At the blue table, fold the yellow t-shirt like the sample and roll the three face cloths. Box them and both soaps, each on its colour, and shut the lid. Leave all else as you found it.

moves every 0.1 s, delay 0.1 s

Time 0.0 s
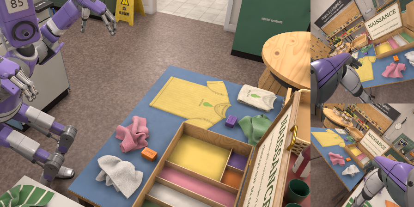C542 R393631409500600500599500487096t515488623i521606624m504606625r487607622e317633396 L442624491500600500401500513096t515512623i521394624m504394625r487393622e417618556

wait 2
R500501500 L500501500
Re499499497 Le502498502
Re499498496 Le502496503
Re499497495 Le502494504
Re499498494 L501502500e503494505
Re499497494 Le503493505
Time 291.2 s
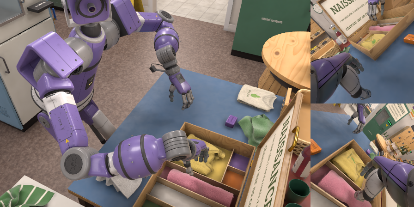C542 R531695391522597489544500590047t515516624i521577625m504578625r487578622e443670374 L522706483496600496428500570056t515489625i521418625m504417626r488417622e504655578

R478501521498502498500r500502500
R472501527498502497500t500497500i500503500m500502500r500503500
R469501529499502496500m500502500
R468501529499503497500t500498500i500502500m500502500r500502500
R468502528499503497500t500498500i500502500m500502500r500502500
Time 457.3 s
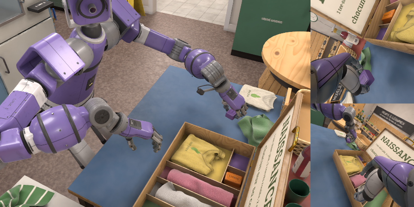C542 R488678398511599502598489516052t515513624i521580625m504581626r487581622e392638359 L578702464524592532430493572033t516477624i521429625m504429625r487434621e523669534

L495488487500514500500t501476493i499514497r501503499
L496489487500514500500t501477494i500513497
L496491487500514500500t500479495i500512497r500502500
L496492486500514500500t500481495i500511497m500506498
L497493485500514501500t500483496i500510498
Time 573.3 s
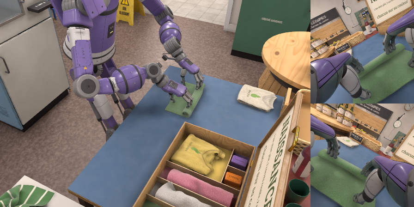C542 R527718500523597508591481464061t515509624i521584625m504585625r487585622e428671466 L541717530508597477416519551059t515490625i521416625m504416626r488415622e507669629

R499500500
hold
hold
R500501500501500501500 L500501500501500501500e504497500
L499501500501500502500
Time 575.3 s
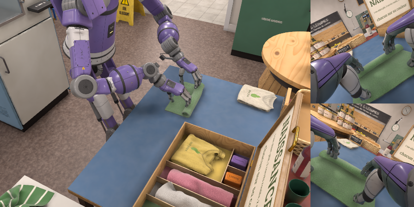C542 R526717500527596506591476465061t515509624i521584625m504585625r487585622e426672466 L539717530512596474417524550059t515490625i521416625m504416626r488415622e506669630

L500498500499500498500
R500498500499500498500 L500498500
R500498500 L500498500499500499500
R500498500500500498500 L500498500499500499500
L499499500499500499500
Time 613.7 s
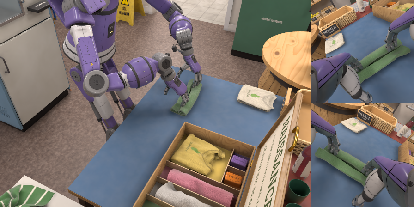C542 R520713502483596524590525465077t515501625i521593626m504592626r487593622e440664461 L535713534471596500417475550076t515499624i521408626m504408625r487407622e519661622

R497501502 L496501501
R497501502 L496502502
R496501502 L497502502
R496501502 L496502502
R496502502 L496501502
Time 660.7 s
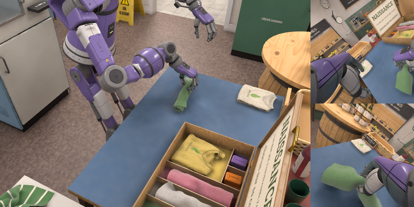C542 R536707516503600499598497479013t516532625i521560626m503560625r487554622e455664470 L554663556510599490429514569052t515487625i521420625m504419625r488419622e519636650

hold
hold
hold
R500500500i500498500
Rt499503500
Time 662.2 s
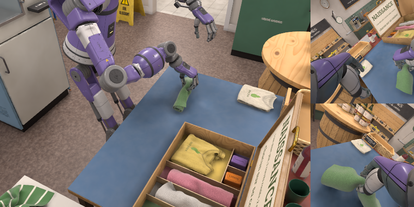C542 R537706515503600499598496480013t516531625i521560626m503559625r487553622e455664469 L554663556510599490429514569052t515487625i521420625m504419625r488419622e519636650

R504481492499495501500
R505479490499495501500
R505480490499495501500
R506480488499494501500
R506480487499492502500
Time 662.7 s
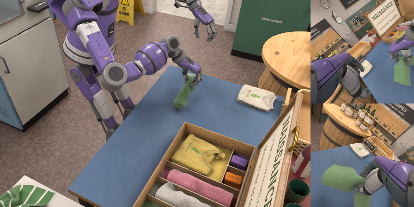C542 R539696511502600497599497488013t516531625i521560626m503559625r487553622e457659465 L554663556510599490429514569052t515487625i521420625m504419625r488419622e519636650

R506481486499490502500
R506481485499489501500
R505483484499490501500
R506483483499490501500e501481487
R506483483499489502500
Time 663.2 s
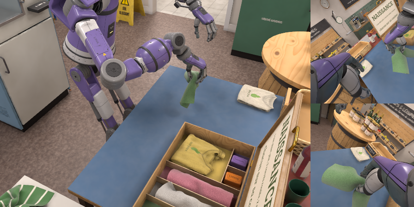C542 R542686502500600495600500507013t516531625i521560626m504559625r487553622e458649458 L554664556510599490429514569052t515487625i521420625m504419625r488419622e519636650

R505484483499489502500
R504485484498490501500
R503488485498490501500
R502489486499489501500
R501490486499489501500
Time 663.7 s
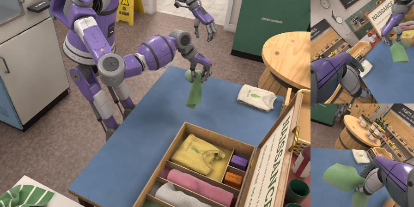C542 R544679495499600492597503524013t516531625i521560626m504559625r487553622e458643454 L554663556510599490429514569052t515487625i521420625m504419625r488419622e519636650

R500491487499490501500
R501491487498490500500
R501491488498489500500
R500491489499489500500
R500491488499490500500
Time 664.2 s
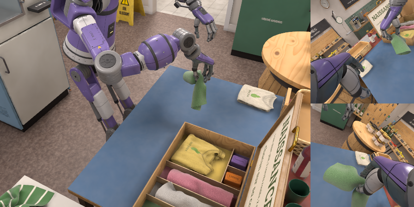C542 R545674488501599490589504544013t516531625i521560626m504559625r487553622e457637451 L554663556510599490429514569052t515487625i521420625m504419625r488419622e519636650

R500492488499490500500
R499492488499489501500
R499493489498489501500t499504499
R499493489498489500500
R499493489499490500500
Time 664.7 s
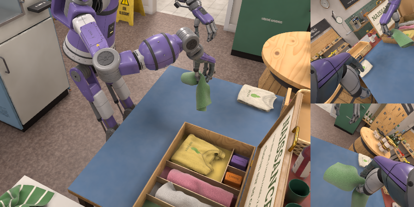C542 R545671482502599487581506559013t516531625i521560626m504559625r487553622e457635450 L554663556510599490429514569052t515487625i521420625m504419625r488419622e519636650

R499493489499490500500
R499494489498489500500
R499495490498489500500
R498496490499489501500
R497496491499489501500
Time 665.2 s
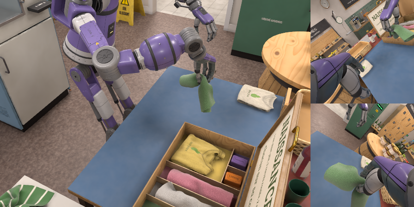C542 R544667477505599486568507573013t516532625i521560626m504559625r487553622e457632449 L554663556510599490429514569052t515487625i521420625m504419625r488419622e519636650

R497497491498490501500
R497497491498490500500
R497498492499490500500
R498499493499492500500
R498500495499494501500
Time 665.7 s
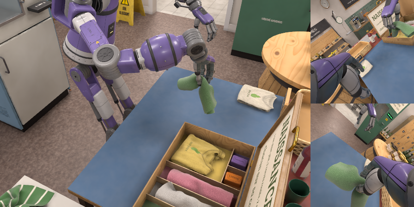C542 R543666472507599484553510584013t516532625i521560626m504559625r487553622e458631449 L554663556510599490429514569052t515487625i521420625m504419625r488419622e519636650

hold
R499500500500499500500
R500500500
hold
hold
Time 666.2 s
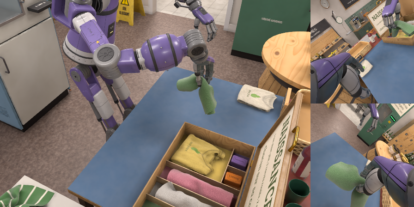C542 R542666471507598484550510586013t516532625i521560626m504559625r487553622e458630449 L554663556510599490429514569052t515487625i521420625m504419625r488419622e519636650

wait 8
B500499500
B501497500
B502493500
B503489500
B504485500
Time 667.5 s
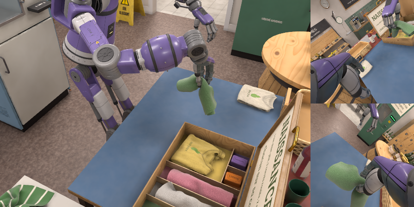C542 R542666470507598484550510586013t516532625i521560626m504559625r487553622e458630448 L554664554510599490429514569052t515487625i521420625m504419625r488419622e519636649

B505482500
B506478500
B507475500
B508472500
B509470500
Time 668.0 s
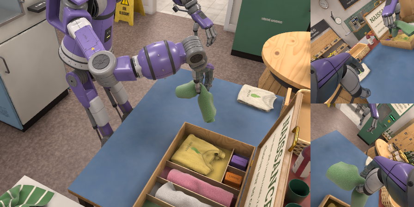C542 R540666458507598484550510586013t516532625i521560626m504559625r487553622e456630438 L552663543510599490429514569052t515487625i521420625m504419625r488419622e517636639

B509467500
B509465500
B510463500
B511461499
B511460499
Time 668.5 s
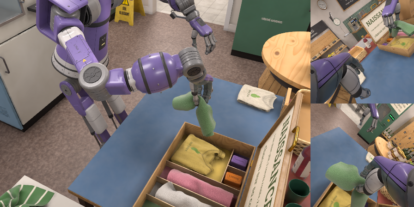C542 R536666438507598484550510586013t516532625i521560626m504559625r487553622e452630416 L548663523510599490429514569052t515487625i521420625m504419625r488419622e513636617

B511459500
B511460500
B511460500
B511459500
B511460500
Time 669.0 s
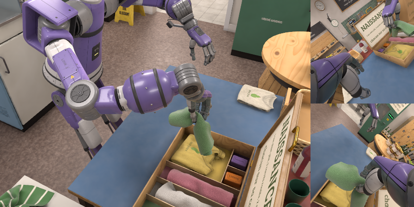C542 R532666417507598484550510586013t516532625i521560626m504559625r487553622e448630395 L544664501510599490429514569052t515487625i521420625m504419625r488419622e508636596

B511461500
B511463500
B510464500
B509466500
B509468500
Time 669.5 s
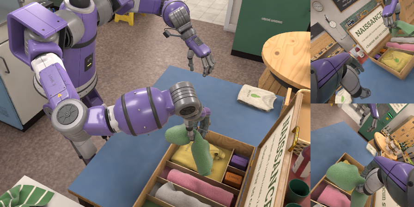C542 R529666399507598484550510586013t516532625i521560626m504559625r487553622e445630379 L540664483510599490429514569052t515487625i521420625m504419625r488419622e506636580

B508471500
B507474499
B506478500
B505481500
B504485500
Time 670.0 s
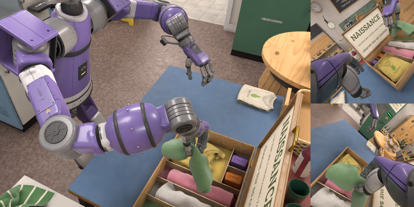C542 R526666384507598484550510586013t516532625i521560626m504559625r487553622e442630364 L538663469510599490429514569052t515487625i521420625m504419625r488419622e503636565

B504488500
B503491500
hold
hold
hold
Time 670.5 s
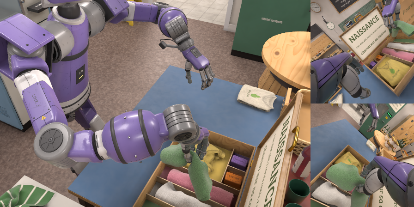C542 R525666379507598484550510586013t516532625i521560626m504559625r487553622e441630358 L537664464510599490429514569052t515487625i521420625m504419625r488419622e502636559

R500499501
hold
hold
hold
hold
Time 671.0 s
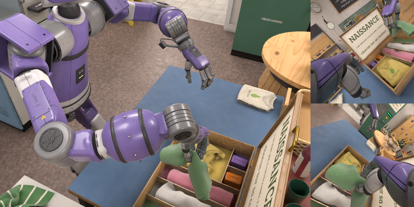C542 R525666380507598484550510586013t516532625i521560626m504559625r487553622e441630358 L537663464510599490429514569052t515487625i521420625m504419625r488419622e502636559

hold
R500501495500498500500
R500502489499497499500
R501504483499495499500
R501505479498494499500
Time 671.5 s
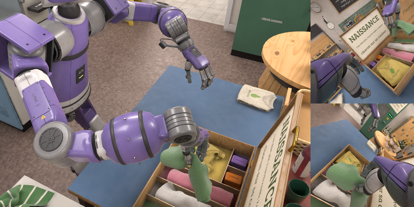C542 R525666377509598484548510587013t516532625i521560626m504559625r487553622e441630358 L537664464510599490429514569052t515487625i521420625m504419625r488419622e502636559

R501505477498493499500
R501505475498493499500
R501506475498492499500
R502505475498492498500
R501505476498493498500
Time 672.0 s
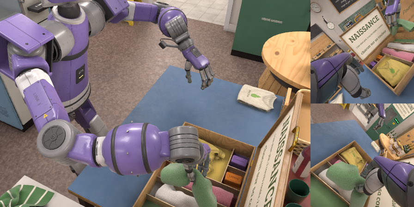C542 R526670363513598482535512593013t516532625i521560626m504559625r487553622e443629359 L537664464510599490429514569052t515487625i521420625m504419625r488419622e502636559

R501505477498494499500
R501504480498495500500
R501503486498496499500
R500502492
R500501497499499500500
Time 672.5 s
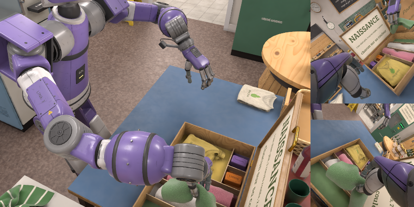C542 R527672355516597481528514595013t516532625i521560626m504559625r487553622e446627361 L537664464510599490429514569052t515487625i521420625m504419625r488419622e502636559

hold
hold
hold
hold
hold
